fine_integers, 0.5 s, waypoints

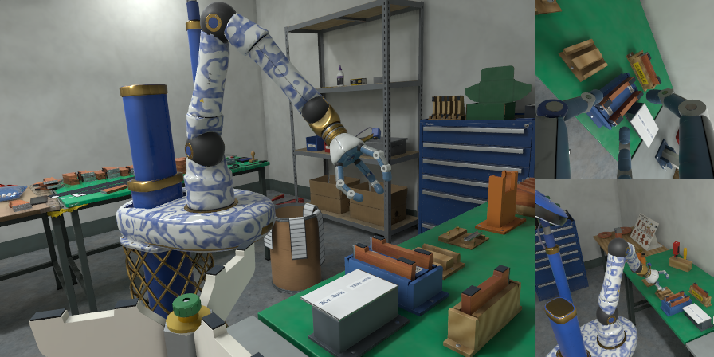R 539 27 205, 66 -24 -71, 3 -93 35, 69, tips 0 -43 145, 37 21 146, -37 21 146. Base. Camera 787 -804 431, -53 82 -22, 85 53 -8
53876,2664,20480,26271,2266,9860,6941,0,-4281,14532,3684,2125,14557,-3718,2116,14552,0,0,0

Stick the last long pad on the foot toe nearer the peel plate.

done
